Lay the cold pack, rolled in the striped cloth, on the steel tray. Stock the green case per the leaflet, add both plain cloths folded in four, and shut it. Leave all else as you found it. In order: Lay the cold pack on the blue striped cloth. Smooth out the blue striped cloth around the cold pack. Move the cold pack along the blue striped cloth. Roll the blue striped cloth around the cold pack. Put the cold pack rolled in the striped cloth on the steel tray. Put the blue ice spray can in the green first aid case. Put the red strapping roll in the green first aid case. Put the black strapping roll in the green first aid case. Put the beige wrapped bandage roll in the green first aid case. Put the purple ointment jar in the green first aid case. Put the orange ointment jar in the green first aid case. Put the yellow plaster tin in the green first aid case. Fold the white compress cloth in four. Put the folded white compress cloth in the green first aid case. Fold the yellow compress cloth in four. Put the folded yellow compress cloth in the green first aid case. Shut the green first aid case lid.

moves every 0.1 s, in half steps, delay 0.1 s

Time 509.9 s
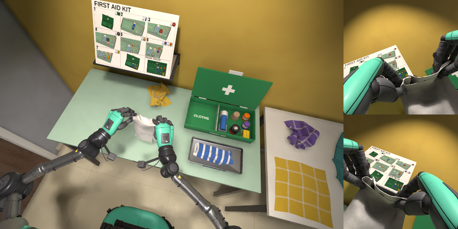C560 R491670342473556578506420560000t514542625i523551626m505552626r487547621l472549609e560683229 L467669347560557557478580444000t513461625i517447626m504449626r488453622l472451609e357685273

R507510554 L505510555
R506510551 L504510551
R507512548 L505514549
R509512546 L507514546e521496514
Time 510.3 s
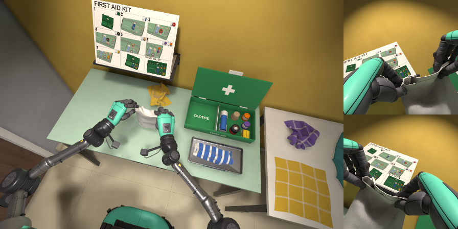C560 R493672353473557578506420560000t514542625i523551626m505552626r487547621l472549609e555684235 L468671358560557557478580444000t513461625i517447626m504449626r488453622l472451609e362685276

R507514542 L505516542
R508516537 L506518536
R507520534498502501500 L505520534497500499500
R508524531 L506526532
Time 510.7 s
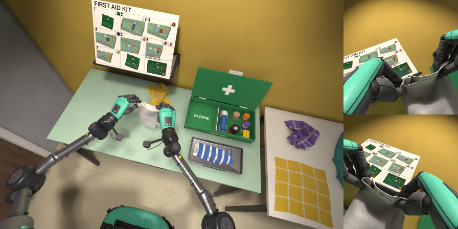C560 R494676361473557578506421560000t514542625i523551626m505552626r487547621l472549609e551685239 L469675367560557556478579443000t513461625i517447626m504449626r488453622l472451609e367685278

R507530529498500501500 L506532530498500501500
R509542527496500501500 L506544525
R507550523e482516508 L506550523496498501500
R506552517498500501500e482520504 L504554518
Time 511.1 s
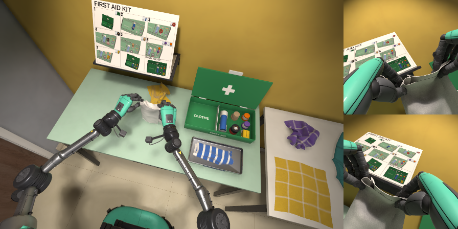C560 R496685367473558576507422562000t514542625i523551626m505552626r487547621l472549609e547687241 L471685372560558555478578442000t513461625i517447626m504449626r488453622l472451609e372688279

R503552510496500501500e485522499 L501550510496500501500
R499548498e489524493 L497548499496500501500
R498544488496500501500e494526487 L496544489496500501500
R496542480496500501500e496526482 L496544480496500501500
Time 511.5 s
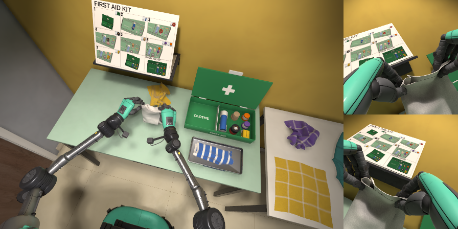C560 R496696367472560575507424564000t514542625i523551626m505552626r487547621l472549609e545692240 L471695373559560554477576440000t513461625i517447626m504449626r488453622l472451609e373693277

R494544475496500501500e499526477 L494542475
R494544470496502501500e502528474 L492542469496500501500
R493542465496500501500 L491544467
R492542463496500501500 L490542463496500501500
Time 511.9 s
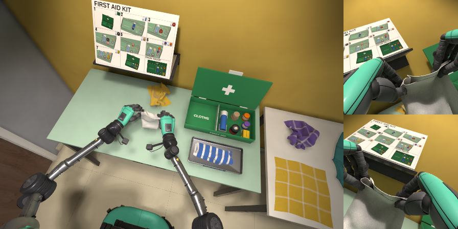C560 R494704362472562574508425566000t514542625i523551626m505552626r487547621l472549609e545697236 L469703367559562552476575438000t513461625i517447626m504449626r488453622l472451609e372697273

R491540461496500501500 L491540461496500501500
R491542459 L489540459496500499500
R491542459496500501500 L489542459496500501500
R489540461 L489542461496500501500
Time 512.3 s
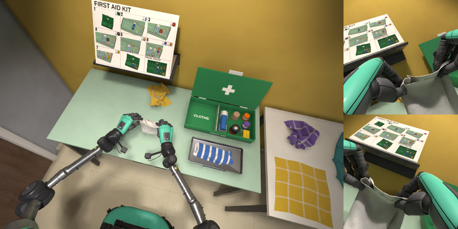C560 R492714352471564572509427568000t514542625i523551626m505552626r487547621l472549609e545705227 L467714358558564550476573436000t513461625i517447626m504449626r488453622l472451609e368705264

R490538463496500499500 L490540463496500501500
R490540463 L491540465496500501500
R493538465496500501500 L491540465496500501500
R493540465e499514471 L493538465
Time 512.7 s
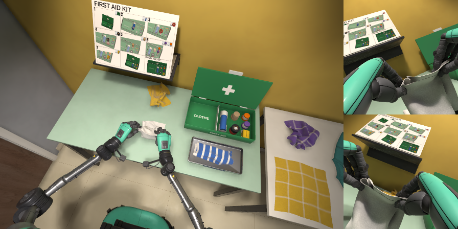C560 R490722345472565570509429570000t514542625i523551626m505552626r487547621l472549609e545708222 L465721351558565549476571434000t513461625i517447626m504449626r488453622l472451609e366709259

R493538465496500501500e499512471 L493540465496500501500
R492538463496500501500 L490538463496500501500
R490538463496500501500 L490538463496500501500e489514468
R490536463496500501500 L490536463496500501500e489514466
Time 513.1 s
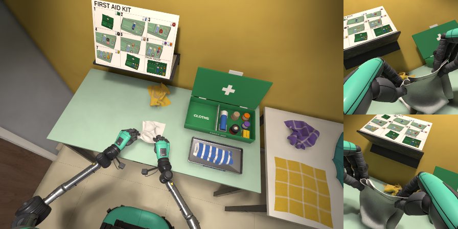C560 R488730338471567569510431572000t514542625i523551626m505552626r487547621l472549609e544712215 L463730343557567547475569432000t513461625i517447626m504449626r488453622l472451609e365713251

R491536461496500501500 L489536461496500499500e490514463
R491534461496500501500 L491536461496500499500
R491534461496500499500 L491532461496500501500
R491530459 L489532459
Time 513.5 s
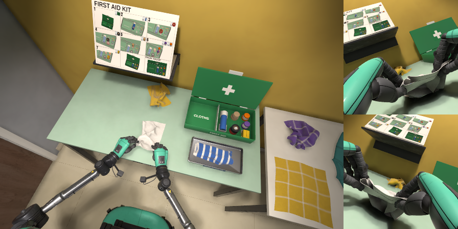C560 R486738329470568567510433573000t514542625i523551626m505552626r487547621l472549609e542716208 L461737335557568545475567430000t513461625i517447626m504449626r488453622l472451609e363716243

R490530457498500501500 L488532458498500501500
R488528456 L489528455498500501500
R490526457498500501500 L488526458498500501500
R493520466 L491520467498500501500
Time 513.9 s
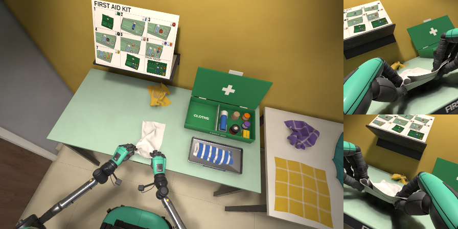C560 R484745319470569565511434575000t514542625i523551626m505552626r487547621l472549609e539719197 L459744324557569544475566429000t513461625i517447626m504449626r488453622l472451609e362719231

R496512480498500501500e502498487 L496512480
R498506492 L498504492
hold
L500500500
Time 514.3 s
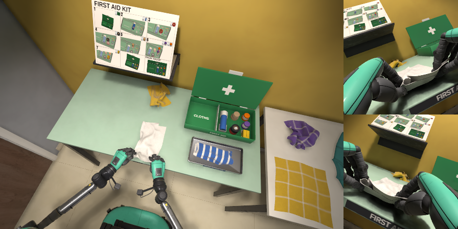C560 R483747316470570565511435575000t514542625i523551626m505552626r487547621l472549609e539719195 L458746322557570544475565429000t513461625i517447626m504449626r488453622l472451609e362720227

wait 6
R502498499t503525489i497486494m499493496r500502500l500502501 L499498498t504474489i503517494m500506497r499498500l500498500
R501498497t502509496i498498499m499502498r500508501l499508501 Lt503489495i504506498m500497499r499490501l499491501
Rt501491499i499512500m499512499r499520502l499518501 L499498496t501507499i502491500m500486501r500486500l499483501
R499498496t501483500i499514500r500514500l500517500 Lt500513499i499486500m500489499r500485500l500482500
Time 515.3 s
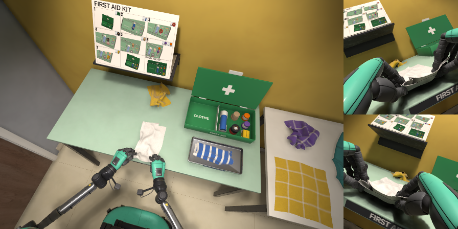C560 R483746316470570565511435575000t513542624i521554627m504554625r487552622l471554610e540719195 L458746321557570544475565429000t515461625i522447626m504446625r487447622l472446610e362720227

Rt502481500i500516500m500513500l501511500 L499498496t500516500i499484500m500487500r501490499
R499498496t500489500i500509499m500507500r501506499l501506499 Lt500510500i500490499r500492500l501494499
R499498496i500503499 L499498496t500503500i501497499m500496500r500495500
R499496496i500499499m500501500r500504500
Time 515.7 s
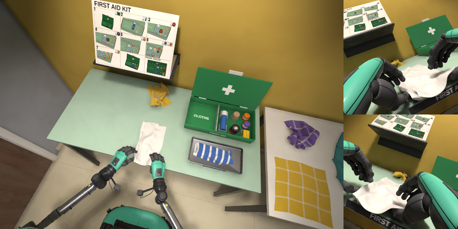C560 R483746315470570565511435575028t515525624i521569626m504568625r488566622l472569609e540719194 L458746321557570544475565429028t515475624i520432626m504432625r488434622l472430609e362719227

Rt500501500 L499498496
R499498498
R499500498
hold
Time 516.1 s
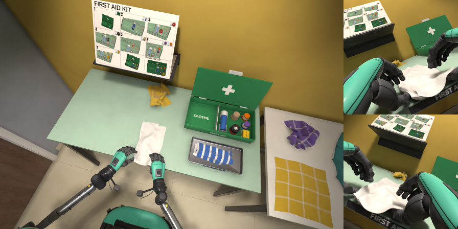C560 R483746315470570565511435575027t515526624i521568625m504568625r487568622l472570609e540719194 L458745320557570544475565429027t515474624i521432625m504432625r487432622l472430609e361719226

hold
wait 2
R500498494 L496500495
R502498487 L492498488
R505496475 L485496480
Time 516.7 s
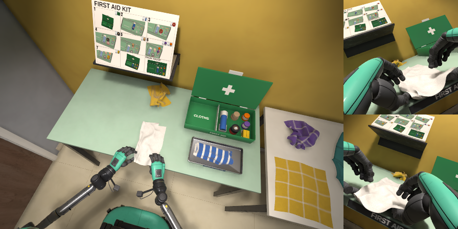C560 R483746314470570565511435575027t515526624i521568625m504568625r487568622l472570609e540719193 L457745319557570544475565429027t515474624i521432625m504432625r487432622l472430609e361719225

R506492467 L481492473
R505490463502498499500 L479490469
R499488465 L482488470
R496484470498500501500 L487484473498500501500
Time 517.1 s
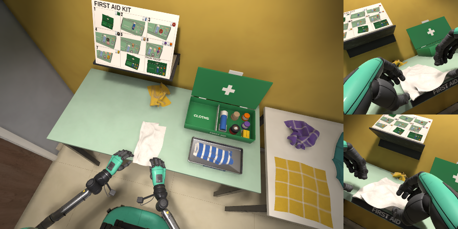C560 R484744306470569565510434575027t515526624i521568625m504568625r487568622l472570609e542717186 L453743313557570544475565429027t515474624i521432625m504432625r487432622l472430609e357717219

R496480474496500501500 L494480475
R494474477 L494476477496500501500
R494470477496500499500 L495470478496500501500e468476511
R494476483 L496476482
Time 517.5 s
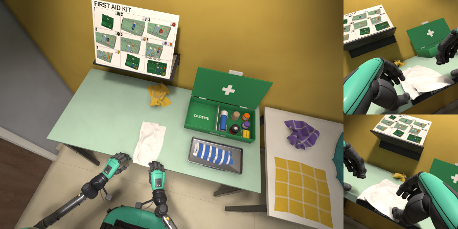C560 R483739301469571564510436576027t515526624i521568625m504568625r487568622l472570609e545715184 L451739309556571542474564427027t515474624i521432625m504432625r487432622l472430609e353715218

R497484490498500501500 L499484490498500501500
L499492496
hold
hold
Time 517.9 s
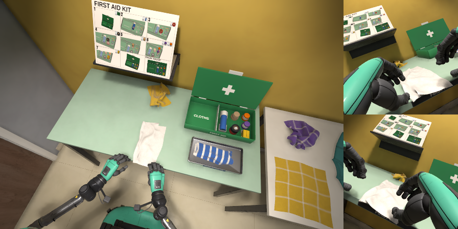C560 R483737300469572563511437577027t515526624i521568625m504568625r487568622l472570609e548713184 L451736306556572542474563427027t515474624i521432625m504432625r487432622l472430609e349712220

hold
R501498497501500497500t500493500i500506500m500506500r500506500l501507500 L504492505499500503500t500506500i500494500m500494500r500494500l500493500
R504498492504502494500t500488500i500512500m500512500r500511500l501510500 L508484510496498508500t500512500i500489500m500488500r500489500l500488500
R506500485508504491500t500483500i500517500m500515500r500512500l500517500e494502481 L515474520492494515500t500516500i500484500m500485500r500488500l500484500
R508500479511506488500t500484500i500515500m500515500r500513500l500513500e489504472 L521468527490492520500t500518500i500483500m500484500r500486500l501487500
